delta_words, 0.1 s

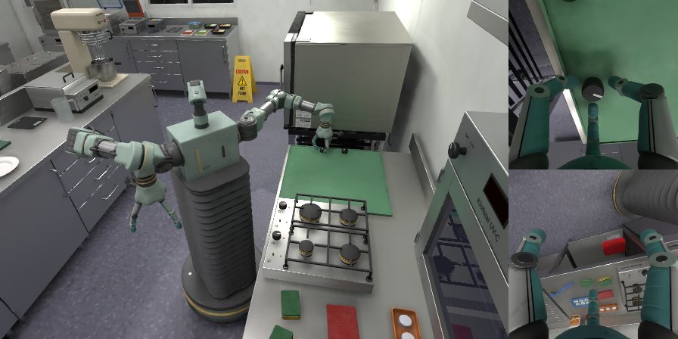R -343 727 736, 0 100 0, 84 0 54, 142, tips 0 -82 147, 71 41 147, -71 41 147. L 356 1051 1589, 0 100 0, 18 0 -98, 52, tips 0 34 146, 29 -17 146, -29 -17 147. Base. Camera 1080, -3 60 80, 100 5 0

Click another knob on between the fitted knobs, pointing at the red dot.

R down 1 tipaway 0 L down 2 away 1 tipaway 0t500499500i501500500m500500500 B500500500
